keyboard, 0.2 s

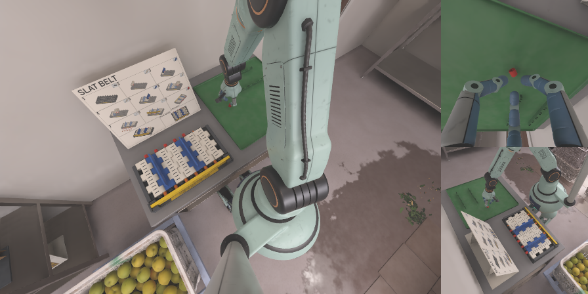R 52 616 521, 4 98 19, -34 -16 93, 27, tips 0 -21 147, 19 10 147, -19 10 147. Base. Head -34 68. Camera 1481, 0 92 38, 100 0 0

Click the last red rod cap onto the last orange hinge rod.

> w3 k2 q21 l3 x1
